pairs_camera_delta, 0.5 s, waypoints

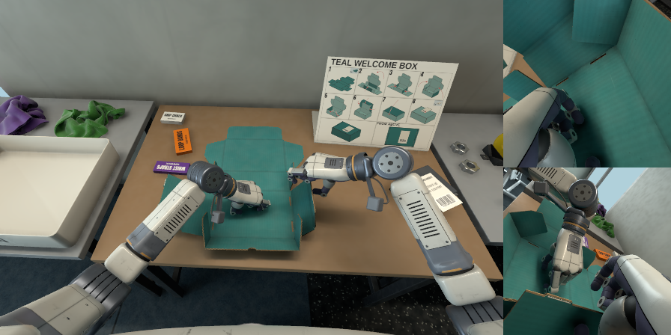R 138 54 639, -30 50 81, -90 -43 -6, 29, tips 16 17 107, 16 77 107, 6 44 74, -10 40 66, -22 39 60. L -6 138 741, 0 61 80, -99 13 -10, 28, tips 16 -17 107, 16 -76 107, 6 -43 74, -10 -40 66, -22 -39 60. Base. Head 0 52. Camera 667, 0 -62 -79

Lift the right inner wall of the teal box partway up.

R: position x=-25 y=-13 z=+5 rotation rx=-0.3 ry=-0.6 rz=+0.1 grip=-6 thumb thumb_x=+0 thumb_y=+4 thumb_z=-1 index index_x=+0 index_y=-4 index_z=-1 middle middle_x=+0 middle_y=+0 middle_z=-3 ring ring_x=+0 ring_y=+0 ring_z=-2 little little_x=+1 little_y=+0 little_z=-2 | L: position x=-1 y=+10 z=+10 rotation rx=-0.7 ry=-0.1 rz=+0.2 grip=+3 thumb thumb_x=+1 thumb_y=+1 thumb_z=+0 index index_x=-1 index_y=-5 index_z=+2 middle middle_x=+0 middle_y=+0 middle_z=-1 ring ring_x=+0 ring_y=+0 ring_z=+0 little little_x=+0 little_y=+0 little_z=+0 | base forward=+0 left=+0 turn_left=+0.0
